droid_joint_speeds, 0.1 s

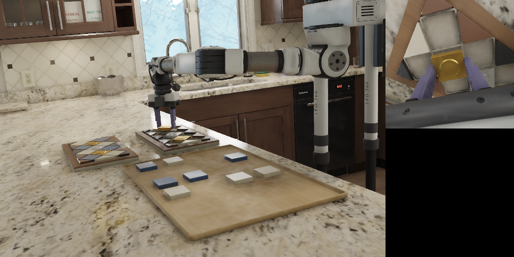R joints 13 95 93 83 85 88 45, 585 -476 45, 1 0 -100, -64 77 0, 49. Torso joints 687. Base. Camera 1201 925 348, -45 -87 -21, -88 48 -9

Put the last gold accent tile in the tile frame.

[0.01, -0.06, 0.05, -0.01, 0.05, -0.05, 0.00, 0.61, 0.000, 0.000, 0.000, 0.00]
